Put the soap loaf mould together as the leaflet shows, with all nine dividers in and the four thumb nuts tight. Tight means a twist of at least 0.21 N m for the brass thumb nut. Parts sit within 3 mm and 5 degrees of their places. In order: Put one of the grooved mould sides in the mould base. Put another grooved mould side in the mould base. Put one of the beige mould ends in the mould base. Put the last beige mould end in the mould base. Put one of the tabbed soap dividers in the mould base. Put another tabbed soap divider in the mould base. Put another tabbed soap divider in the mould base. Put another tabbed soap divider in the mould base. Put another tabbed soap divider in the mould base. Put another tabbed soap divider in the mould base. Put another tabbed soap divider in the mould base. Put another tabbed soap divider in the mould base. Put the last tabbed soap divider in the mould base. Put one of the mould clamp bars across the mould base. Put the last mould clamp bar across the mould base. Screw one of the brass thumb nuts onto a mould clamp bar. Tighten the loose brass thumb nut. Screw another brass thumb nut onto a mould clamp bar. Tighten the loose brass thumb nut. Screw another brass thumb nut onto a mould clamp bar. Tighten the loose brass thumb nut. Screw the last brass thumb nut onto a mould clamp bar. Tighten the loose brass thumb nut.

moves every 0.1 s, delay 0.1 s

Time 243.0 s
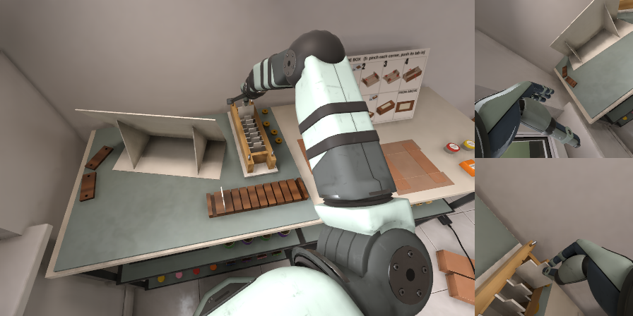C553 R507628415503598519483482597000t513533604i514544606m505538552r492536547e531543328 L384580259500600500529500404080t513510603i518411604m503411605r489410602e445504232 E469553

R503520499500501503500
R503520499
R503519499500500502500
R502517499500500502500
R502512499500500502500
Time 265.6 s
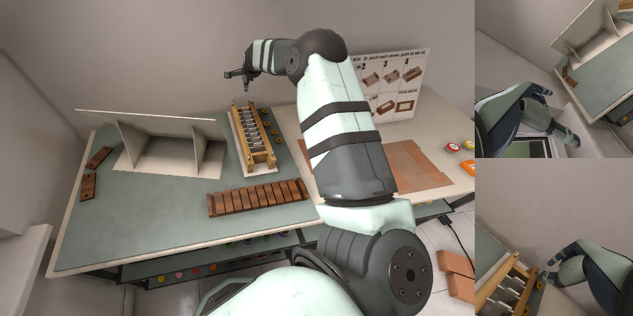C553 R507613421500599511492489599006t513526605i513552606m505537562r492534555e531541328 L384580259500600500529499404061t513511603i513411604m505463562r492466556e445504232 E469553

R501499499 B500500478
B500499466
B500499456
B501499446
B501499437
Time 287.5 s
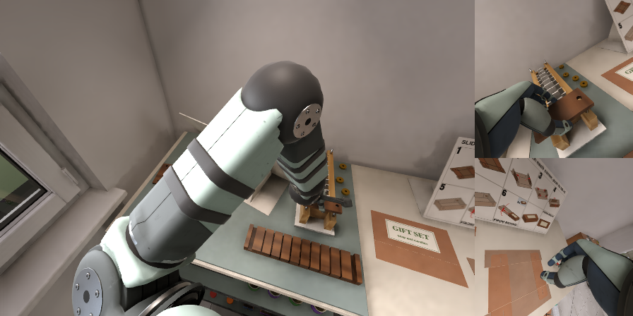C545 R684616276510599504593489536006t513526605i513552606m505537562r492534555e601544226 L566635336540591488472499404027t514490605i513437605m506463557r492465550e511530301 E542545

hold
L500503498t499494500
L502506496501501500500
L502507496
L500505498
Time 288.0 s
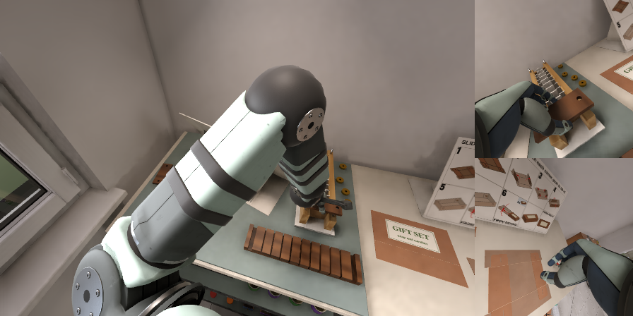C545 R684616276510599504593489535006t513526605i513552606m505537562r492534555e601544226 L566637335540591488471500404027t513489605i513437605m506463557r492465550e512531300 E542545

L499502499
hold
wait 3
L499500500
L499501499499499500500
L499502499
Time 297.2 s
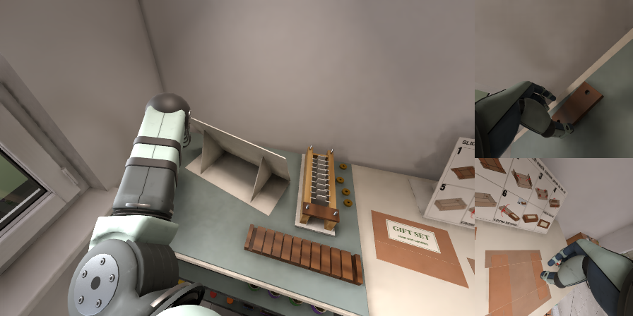C545 R684616276510599503593489536006t513526605i513552606m505537562r492534555e602544226 L420658389500600500599500485035t513494604i512428605m506464562r492466556e463559339 E542545

L500505499500499499500
L501510499
L500513499500499499500
L500513500
L500509499
L500504499
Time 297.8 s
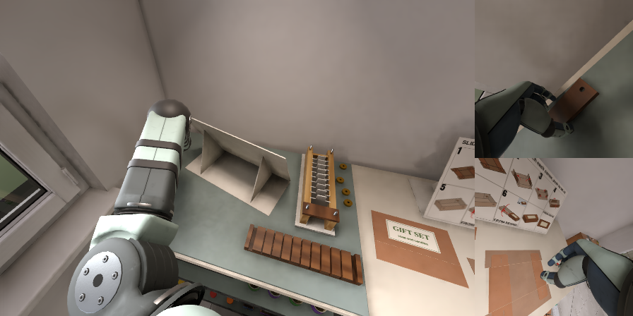C545 R684616276510599503593489536006t513526605i513552606m505537562r492534555e602544226 L420664389501600500599499486035t513494604i512428605m506464562r492466556e463564340 E542545

hold
hold
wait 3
L500500498
L499501498501501500500
hold
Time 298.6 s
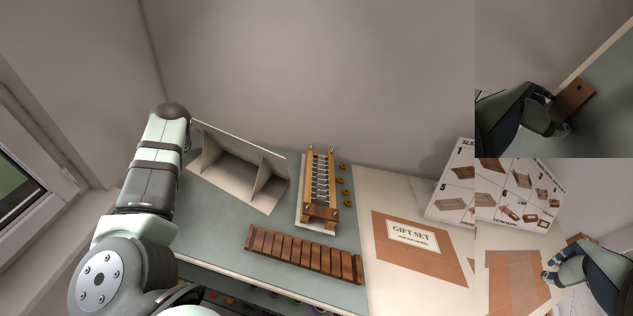C545 R684616276510599503593489536006t513526605i513552606m505537562r492534555e602544226 L420665389501600500599499486035t513494604i512428605m506464562r492466556e462564341 E542545

hold
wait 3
Lt500497500i500503500
Lt500495500i500505500
hold
Lt500496500i500505500
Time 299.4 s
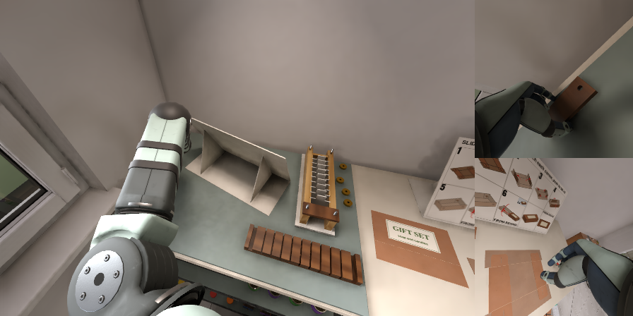C545 R684616276510599503593489536006t513526605i513552606m505537562r492534555e602544226 L419665389500600501599500486031t513490604i513429605m506464562r492466556e462564341 E542545

Lt500496500i500505500
hold
Li500505500
Lt499496500i500505500
hold
Lt499496500i500505500
Lt500495500
Lt500500499
Lt500497500i501504500
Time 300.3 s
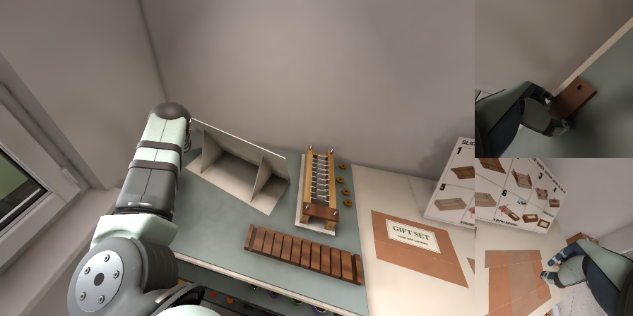C545 R684616276510599503593489536006t513526605i513552606m505537562r492534555e602544226 L420665389501600501599499486026t513487605i512432605m506464562r492466556e462564341 E542545

Lt500492499i501508499m500500498r500500498
Lt500489499i501511499m500500497
Lr500500497
Li501511499m500500497
Lt501490498m500500497r500500498
Lr500500498
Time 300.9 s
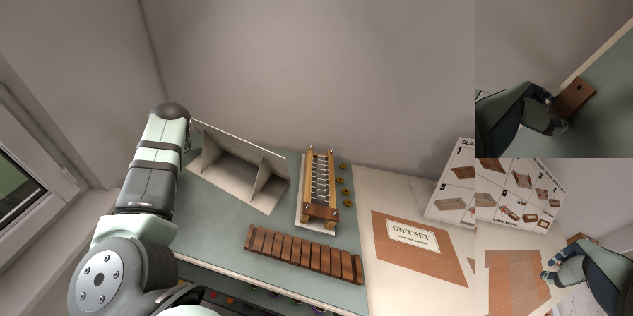C545 R684616276510599503593489536006t513526605i513552606m505537562r492534555e602544226 L419665389501600501599500486025t513486605i512433605m506463559r492466552e462564341 E542545

Li501512498m500500497r500500498
hold
L500494498500502500500m500500497r500500498
L500481498500505500500
L499465498500509499500
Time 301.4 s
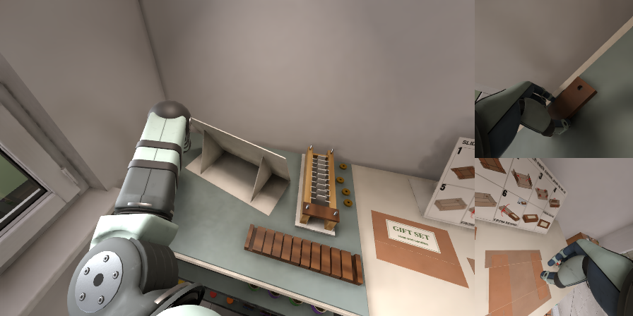C545 R684616276510599503593489536006t513526605i513552606m505537562r492534555e602544226 L419662388500600501598500482024t513486604i512434605m506463554r492466549e462561340 E542545

L497452498501514499500m500499499r500499498
L496446497501518500500
L496445497501519500500
L496445498500519500500
L496446498500518499500t500489499r500499499
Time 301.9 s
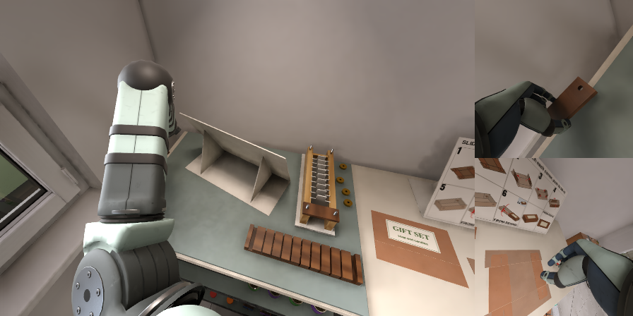C545 R684616276510599503593489535006t513526605i513552606m505537562r492534555e602544226 L418635388501600502588500453025t513486604i512434605m506463553r492465547e459536330 E542545

L496446498501518499500
L496445498501519499500e496466471
L496444498500519500500
L496445498500519499500e499475473
L496446498501519499500e504481477
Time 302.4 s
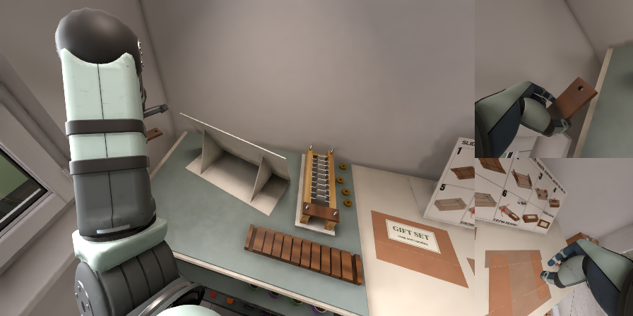C545 R684616276510599503593489536006t513526605i513552606m505537562r492534555e602544226 L416606388503600502567500426025t513486605i512434605m506462553r492464547e457519314 E542545

L495446498501518499500e509486482
L495445498501518499500e508490487
L496446499500518499500e503494491
L497452499500517499500e496496493
L497464498500513499500e493497494
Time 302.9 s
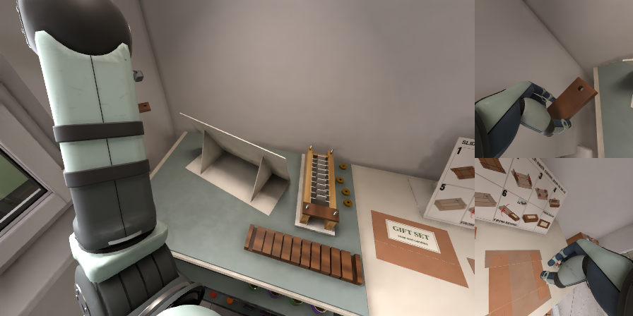C545 R684616276510599503593489536006t513526605i513552606m505537562r492534555e602544226 L414579388505600502540500408025t513486605i512434605m506462553r492464547e458513307 E542545

L497479498501508499500e494499497
L499491499e498500500
L500497499500500500500e500501501
hold
hold
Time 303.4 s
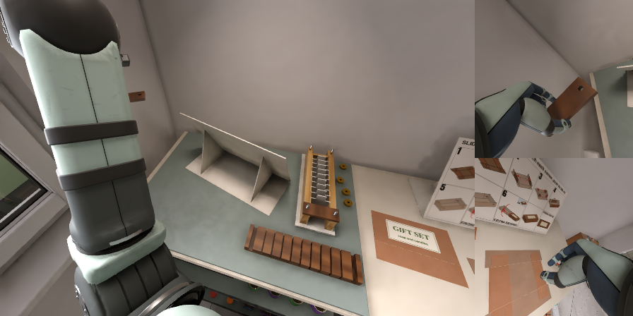C545 R684616276510599503593489536006t513526605i513552606m505537562r492534555e602544226 L413573388505600502534500406025t513486605i512434605m506462553r492464547e457513306 E542545

B502497495
B507489481
B513478463
L507497497 B517470450
B518467445
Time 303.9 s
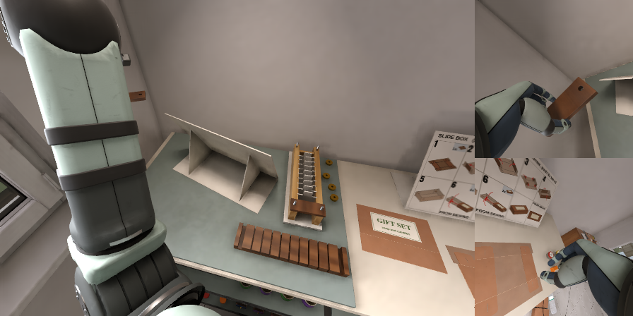C545 R686615276511599503593489535006t513526605i513552606m505537562r492534555e605545226 L415574387506600502534500406025t513486605i512434605m506462553r492464547e460512305 E543545

B517469450
B513477462
B506489481
B505494486
B511488475
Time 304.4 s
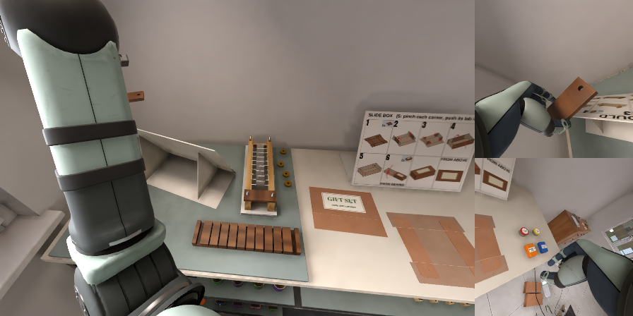C545 R684615276511599504593488536006t513526605i513552606m505537562r492534555e602543227 L413573387506600502534500406025t513486605i512434605m506462553r492464547e456513306 E542545

B519479458
B524472446
B525471445
B522475453
B514484470
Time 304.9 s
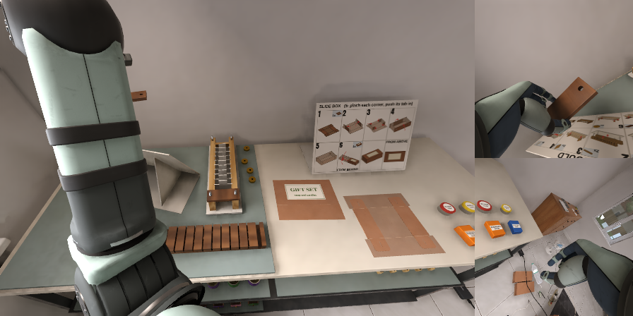C545 R684618276509600503593490535006t513526605i513552606m505537562r492534555e599545226 L413572387504600502534501406025t513486605i512434605m506462553r492464547e454512306 E542545

B506494486
B508494484
B517488468
B526481452
B531477444
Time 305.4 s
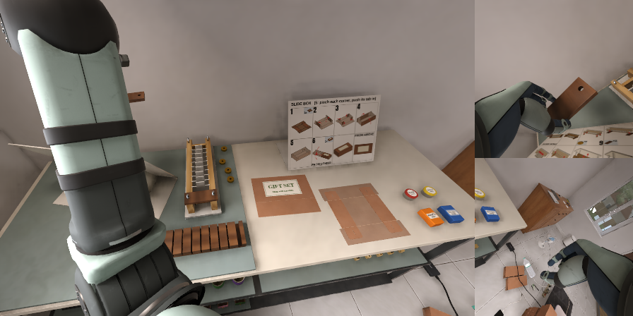C545 R686614276512599503593488535006t513526605i513552606m505537562r492534555e607545227 L415574388506600502534500406025t512486605i512434605m506462553r492464547e462513306 E543545

B530477447
B523482459
B511491478
hold
hold
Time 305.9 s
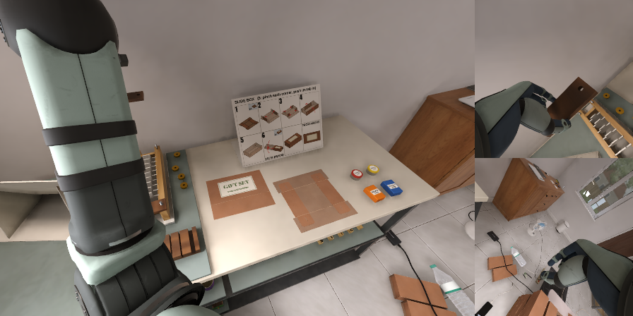C545 R683616276510599504593489536006t513526605i513552606m505537562r492534555e599543226 L411572387505600502534501406025t512486605i512434605m506462553r492464547e454513306 E542545

hold
hold
hold
hold
hold
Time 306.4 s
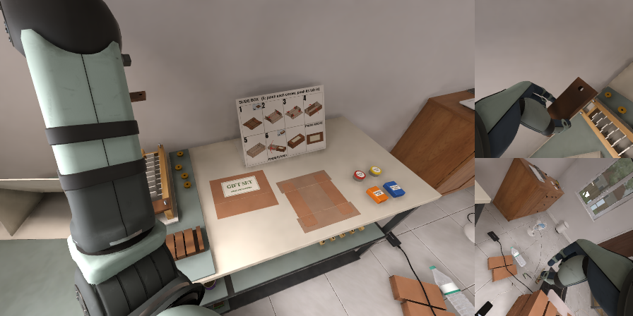C545 R684617276510599503593489536006t513526605i513552606m505537562r492534555e601545226 L413573388504600502534500406025t512486605i512434605m506462553r492464547e456513306 E542545

hold
hold
hold
L500510504
L496523508
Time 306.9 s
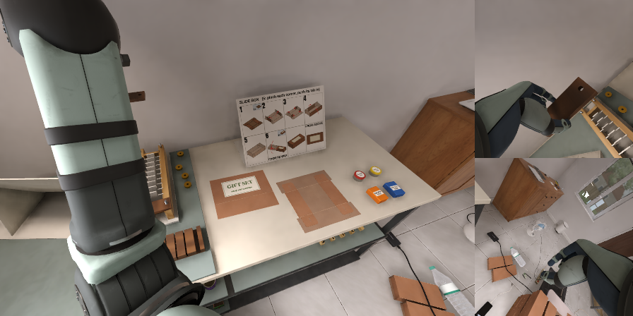C545 R684616276510599503593489535006t513526605i513552606m505537562r492534555e602544227 L413575388505600502534500406025t512486605i512434605m506462553r492464547e456513307 E542545

L492536513
R498498499 L490544517
L489548519
L489548518
L490547518
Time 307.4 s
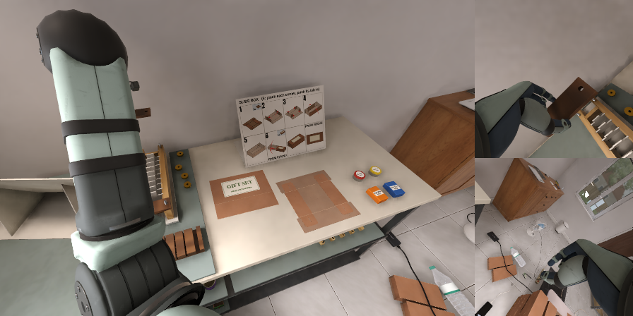C545 R684616276511599503593489536006t513526605i513552606m505537562r492534555e602544226 L408598397505600502534500406025t512486605i512434605m506462553r492464547e450524319 E542545

L491546518
L490547518
L490546517
L492542514501500500500
L493538511
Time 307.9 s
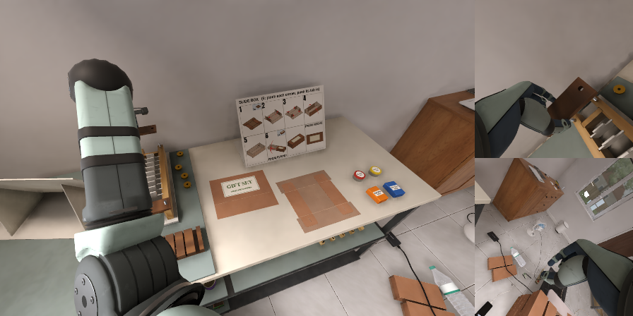C545 R684616276511599503593489536006t513526605i513552606m505537562r492534555e602544226 L403623407506600502534500406025t512486605i512434605m506462553r492464547e441543330 E542545

L496529506
L498522502
L500515500
L500511499
hold
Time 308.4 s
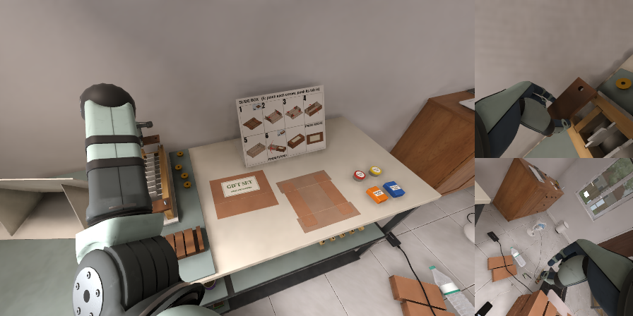C545 R684616276510599503593489536006t513526605i513552606m505537562r492534555e602544226 L402635410505600502534500406025t512486605i512434605m506462553r492464547e438552333 E542545

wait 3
L500499498
hold
hold
L503502498
L505505498500500499500
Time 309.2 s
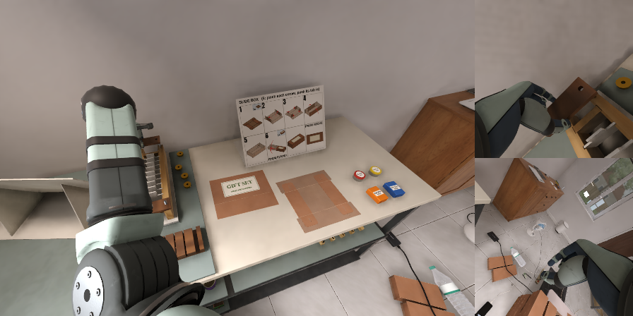C545 R684616276510599503593489536006t513526605i513552606m505537562r492534555e602544226 L402635410505600502534500406025t512486605i512434605m506462553r492464547e438552333 E542545

L504505499
L502503499500499499500
L501501498
hold
hold
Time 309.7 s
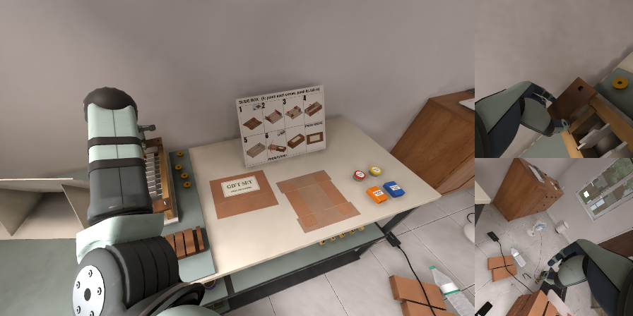C545 R684616276510599503593489536006t513526605i513552606m505537562r492534555e602544226 L404638409507600502535500406025t512486605i512434605m506462553r492464547e438553333 E542545

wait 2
L500499499
L500500499501500501500
L500501498
L500502499
L500502499
